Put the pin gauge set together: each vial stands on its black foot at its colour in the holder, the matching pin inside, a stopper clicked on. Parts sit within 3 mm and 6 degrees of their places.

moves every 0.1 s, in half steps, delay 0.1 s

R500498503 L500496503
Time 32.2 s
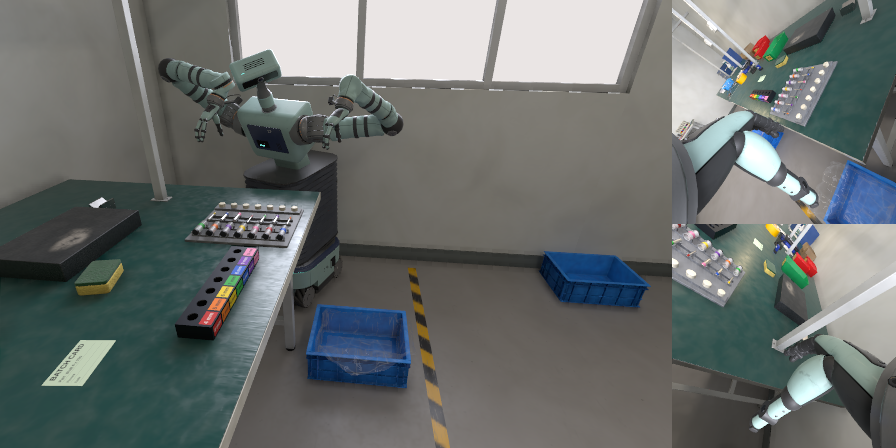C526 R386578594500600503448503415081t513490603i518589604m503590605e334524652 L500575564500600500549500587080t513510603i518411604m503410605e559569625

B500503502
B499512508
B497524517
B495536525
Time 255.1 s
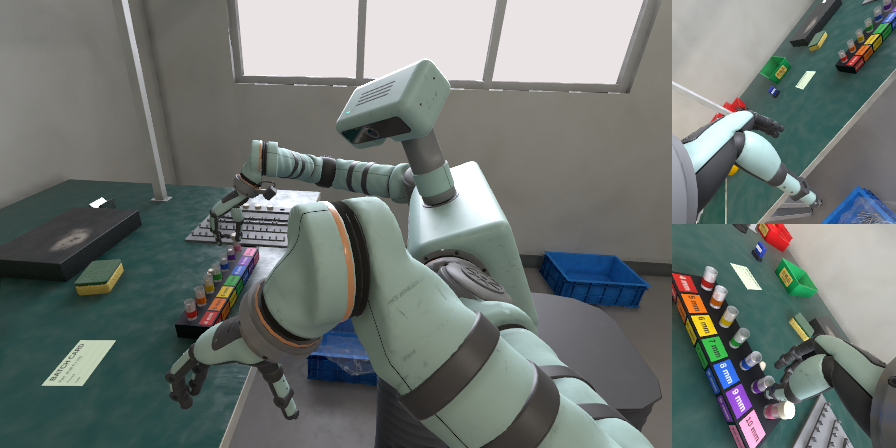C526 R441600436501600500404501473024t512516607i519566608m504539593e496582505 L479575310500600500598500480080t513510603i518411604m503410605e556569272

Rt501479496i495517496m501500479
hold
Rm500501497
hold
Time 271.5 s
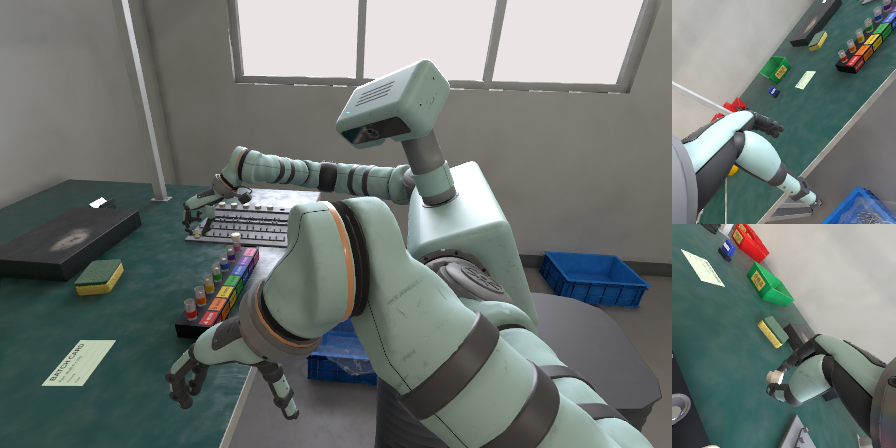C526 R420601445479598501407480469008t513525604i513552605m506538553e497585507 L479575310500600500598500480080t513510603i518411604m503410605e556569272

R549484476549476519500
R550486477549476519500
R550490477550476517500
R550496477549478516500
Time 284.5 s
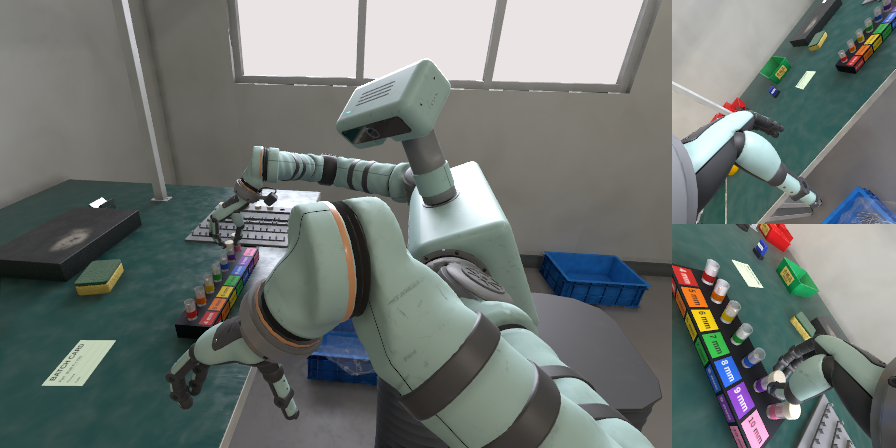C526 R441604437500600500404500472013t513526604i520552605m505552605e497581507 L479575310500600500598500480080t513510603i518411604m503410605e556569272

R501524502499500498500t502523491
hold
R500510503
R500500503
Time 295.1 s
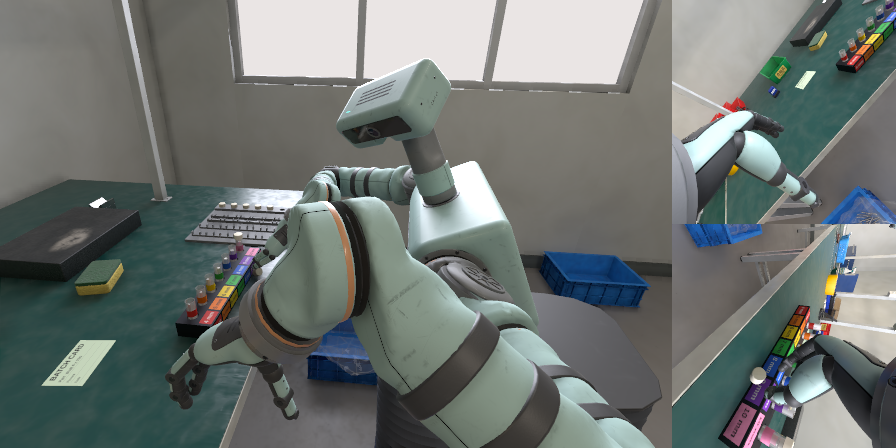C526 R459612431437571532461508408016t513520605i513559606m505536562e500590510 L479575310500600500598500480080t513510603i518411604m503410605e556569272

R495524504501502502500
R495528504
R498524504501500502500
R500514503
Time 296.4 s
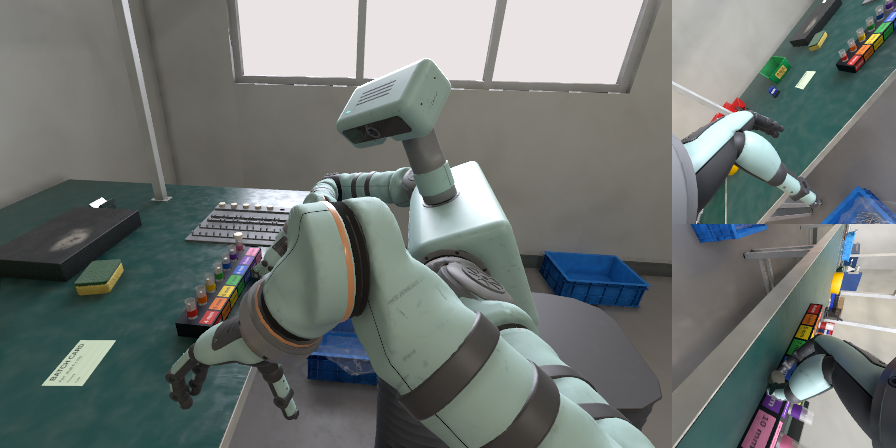C526 R458619431437570534460508409009t513525605i513555606m505536562e502596510 L479575310500600500598500480080t513510603i518411604m503410605e556569272

Rt501509497i501491497m500500498
Rt501514495i502487495m500500497
Rt501515495i502486495
Rt501516495i502486495m500500497
Rm500500497
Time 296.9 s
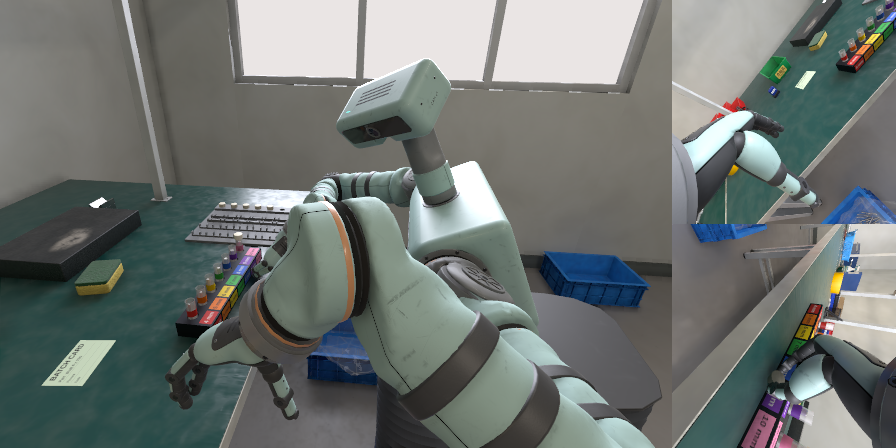C526 R458619431437570534460508409007t513526605i513553605m505536560e502596510 L479575310500600500598500480080t513510603i518411604m503410605e556569272

R503496500t501515495
R506484501m500500497
R508468501499502498500
R498448504487510490500
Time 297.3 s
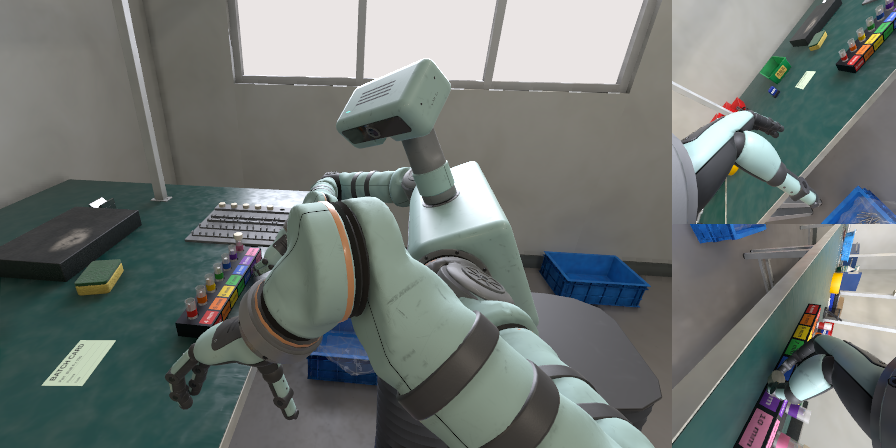C526 R458617431437570534460508409007t513526605i513554605m505537556e502595510 L479575310500600500598500480080t513510603i518411604m503410605e556569272

R485434506476518481500m500500498
R477440510466524475500
R472452513462528473500
R471462514463528470500m500501499
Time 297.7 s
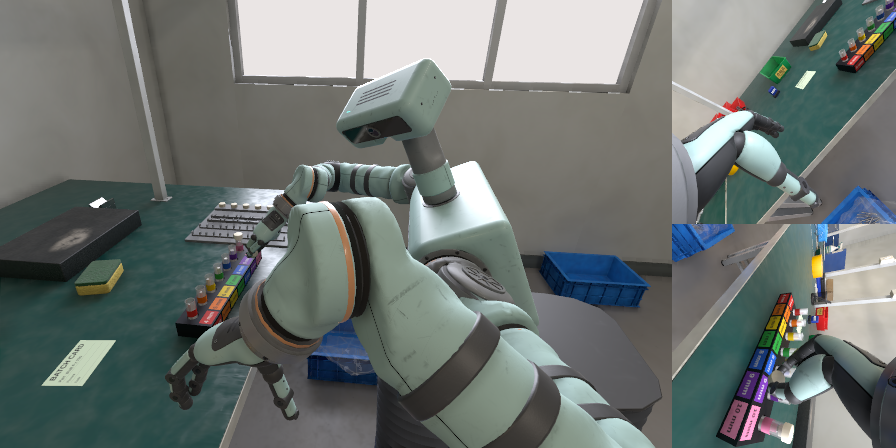C526 R455606432454585526447498415007t513526605i513554605m505537554e500587511 L479575310500600500598500480080t513510603i518411604m503410605e556569272

R471466514463528470500
R471472514461528471500
R472476516462526473500
R470480517462526473500
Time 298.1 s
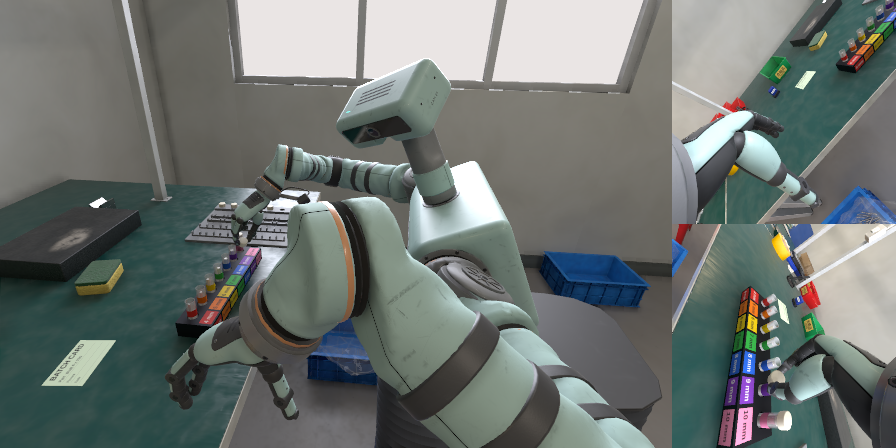C526 R449600435478597507429489430007t513526605i513554605m505538553e501584512 L479575310500600500598500480080t513510603i518411604m503410605e556569272

R472484516464528472500
R474492515465526473500
R477500512468522477500
R487508510479516486500
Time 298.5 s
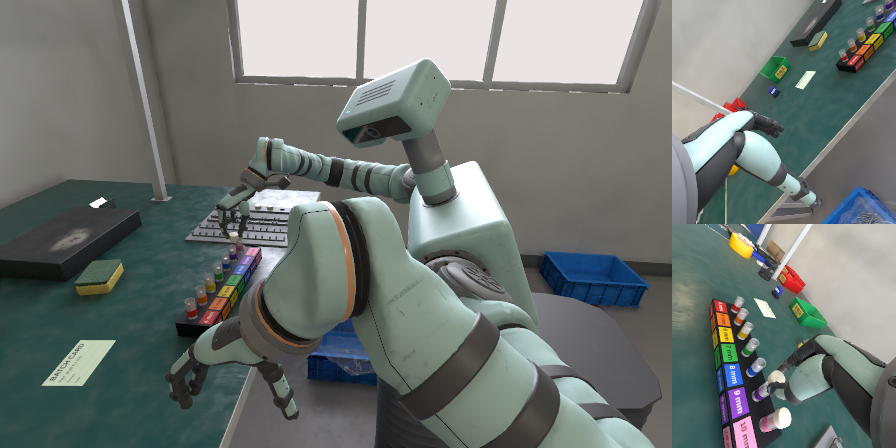C526 R443598437498598482415489449007t513526605i513554605m505538553e503584514 L479575310500600500598500480080t513510603i518411604m503410605e556569272

R496512505491508494500
R501508502
hold
hold
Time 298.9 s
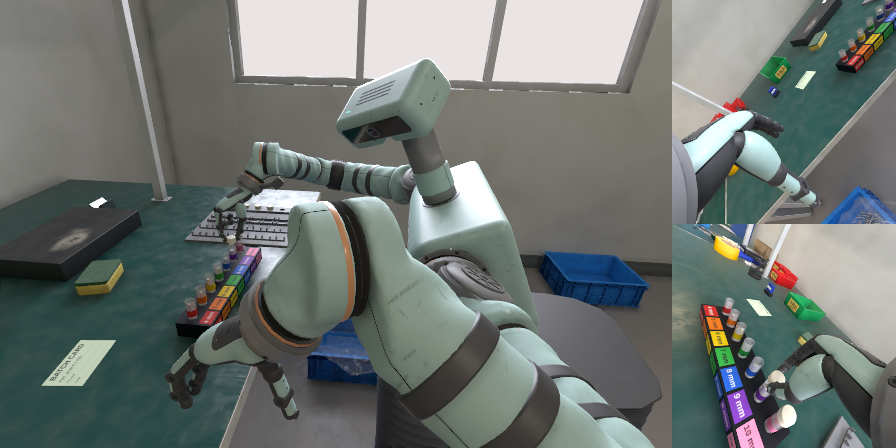C526 R442600438502597475411490455007t513526605i513554605m505538553e504587514 L479575310500600500598500480080t513510603i518411604m503410605e556569272

hold
R500500500506500495500
R499502498511500492500
R500500500508500494500
R503500500
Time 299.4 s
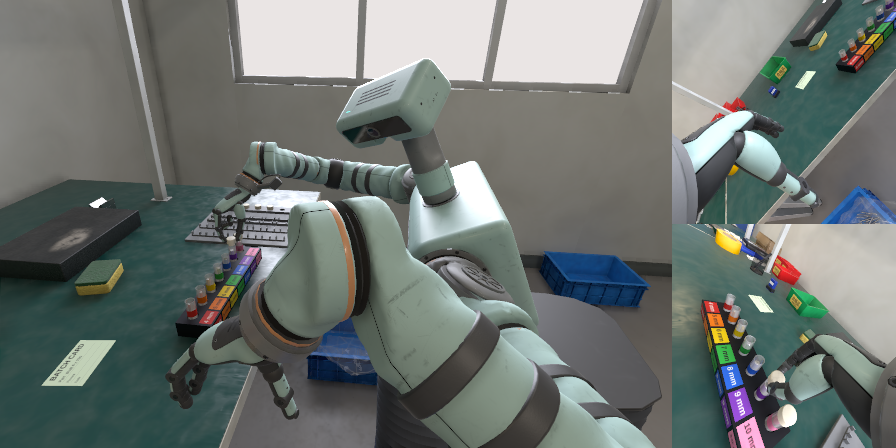C526 R441601438505598479411495454007t513526605i513554605m505538553e502585513 L479575310500600500598500480080t513510603i518411604m503410605e556569272

hold
hold
hold
R501498502
R501502502
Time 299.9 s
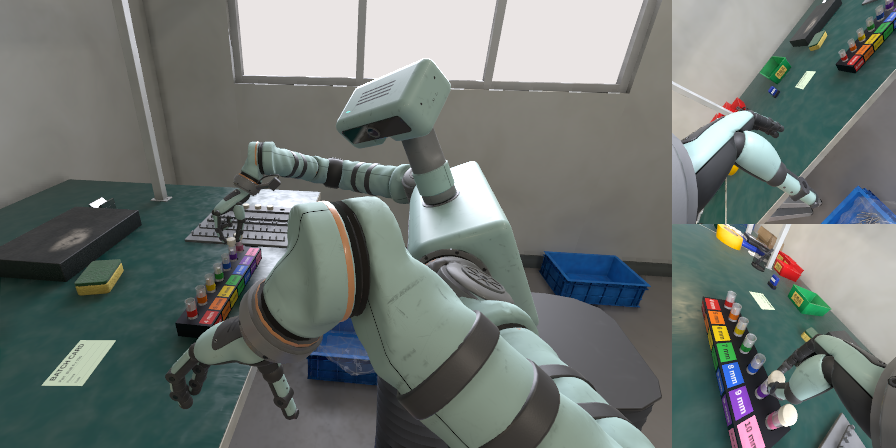C526 R441601437506598480411496454007t513526605i513554605m505538553e502585513 L479575310500600500598500480080t513510603i518411604m503410605e556569272

R501504502
R503504500
hold
hold
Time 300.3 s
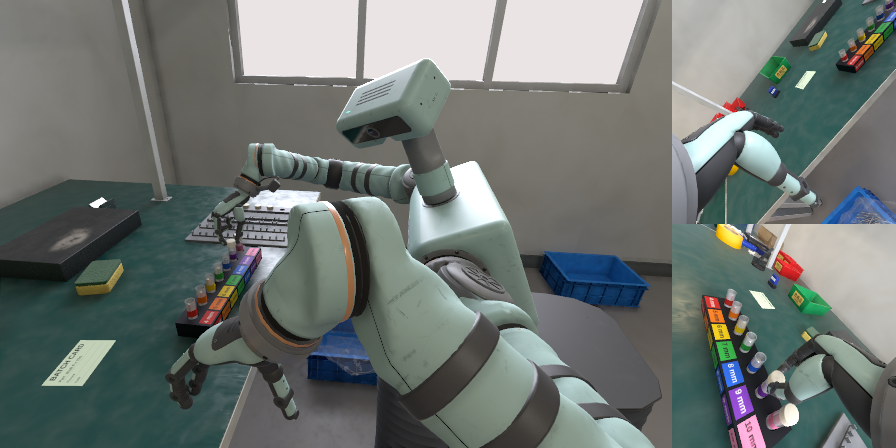C526 R441603437506598480411496454007t513526605i513554605m505538553e502586513 L479575310500600500598500480080t513510603i518411604m503410605e556569272

hold
R502498503t500508498i501492498
R502500503t500499500i500499500
Ri500501500
R503496500t500499500i500502500
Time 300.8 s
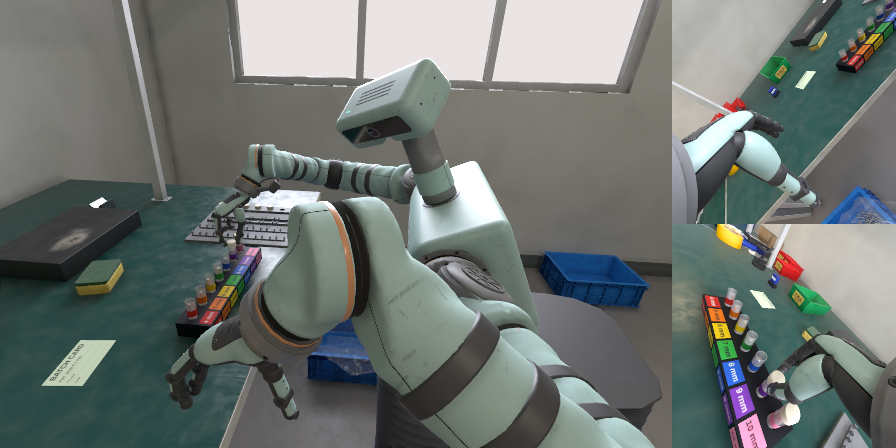C526 R441603438506598480411496454009t512525605i513554606m505538553e502586513 L479575310500600500598500480080t513510603i518411604m503410605e556569272

R503488500t500499500i500502500
R500478500t500497500i500503500
R488478494501498492500t500495500i500504500m500500502
R479482488500496483500i500502500m500500505
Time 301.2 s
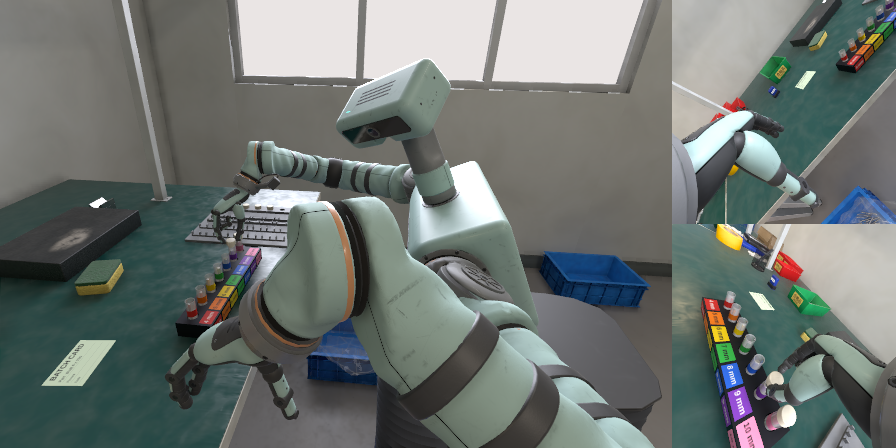C526 R441601437507598480411497454012t512523605i513557606m505538553e502585512 L479575310500600500598500480080t513510603i518411604m503410605e556569272

R480492490501498484500t500498500
R488500494500498490500m500500505
R496500498m500500502
Rm500500502
